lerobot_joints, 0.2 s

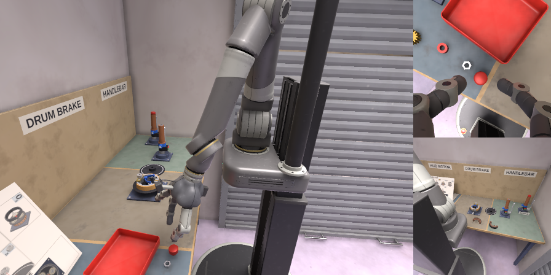R joints -88 19 -33 147 -17 0 139, 309 291 119, 30 15 -94, 45 -89 0, 45, tips 0 -35 176, 30 125 157, 0 33 178, -30 124 157. Torso joints 799. Base. Camera 178 810 636, 7 -92 -38, -100 -9 4
{"j1.pos": -88.3, "j2.pos": 19.5, "j3.pos": -33.0, "j4.pos": 146.8, "j5.pos": -17.4, "j6.pos": -0.4, "j7.pos": 139.4, "grip.pos": 29, "thumb_x.pos": 0.0, "thumb_y.pos": -35.2, "thumb_z.pos": 176.0, "index_x.pos": 30.3, "index_y.pos": 124.6, "index_z.pos": 156.9, "middle_x.pos": 0.0, "middle_y.pos": 32.7, "middle_z.pos": 178.3, "ring_x.pos": -30.3, "ring_y.pos": 124.4, "ring_z.pos": 156.9, "t1.pos": 798.8, "forward.pos": 0.0, "left.pos": 0.0, "turn_left.pos": 0.0}

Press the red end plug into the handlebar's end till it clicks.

{"j1.pos": -87.8, "j2.pos": 20.0, "j3.pos": -32.5, "j4.pos": 146.7, "j5.pos": -17.2, "j6.pos": -0.7, "j7.pos": 139.4, "grip.pos": 29, "thumb_x.pos": 0.0, "thumb_y.pos": -35.3, "thumb_z.pos": 175.9, "index_x.pos": 30.3, "index_y.pos": 124.1, "index_z.pos": 157.4, "middle_x.pos": 0.0, "middle_y.pos": 32.8, "middle_z.pos": 178.2, "ring_x.pos": -30.3, "ring_y.pos": 125.4, "ring_z.pos": 157.2, "t1.pos": 798.7, "forward.pos": 0.0, "left.pos": 0.0, "turn_left.pos": 0.0}
